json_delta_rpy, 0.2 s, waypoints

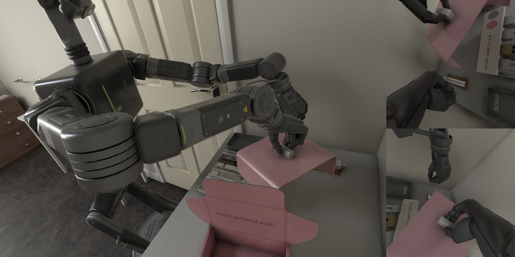R 583 -129 1017, 0 0 -100, 82 57 0, 11, tips 15 35 124, 24 61 125, 6 61 125, -10 42 56, -22 41 51. L 639 78 964, 9 40 -91, -47 83 31, 0, tips 15 -41 124, 21 -51 126, 4 -49 125, -12 -51 122, -27 -53 110. Base. Camera 491 -612 1431, -25 81 -54, 96 16 -22

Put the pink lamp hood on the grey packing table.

{"right": {"position": {"x": 37.8, "y": -14.1, "z": 0.0}, "rotation": {"roll": -0.1, "pitch": -0.4, "yaw": -10.5}, "grip": 0.00, "thumb": {"thumb_x": 1.8, "thumb_y": 16.8, "thumb_z": -5.8}, "index": {"index_x": -1.1, "index_y": -7.4, "index_z": -2.4}, "middle": {"middle_x": -0.5, "middle_y": -8.7, "middle_z": -3.6}, "ring": {"ring_x": -0.1, "ring_y": 0.2, "ring_z": -0.1}, "little": {"little_x": 0.7, "little_y": -0.8, "little_z": 0.7}}, "left": {"position": {"x": 0.4, "y": 0.9, "z": 0.3}, "thumb": {"thumb_x": 0.3, "thumb_y": -3.4, "thumb_z": -1.1}, "index": {"index_x": 0.2, "index_y": 2.7, "index_z": -1.2}, "middle": {"middle_x": 0.0, "middle_y": 0.4, "middle_z": -0.2}, "ring": {"ring_x": 0.0, "ring_y": 0.1, "ring_z": 0.0}, "little": {"little_x": 0.1, "little_y": 0.0, "little_z": 0.0}}, "base": {"forward": 0.1, "left": 0.2, "turn_left": 0.0}}
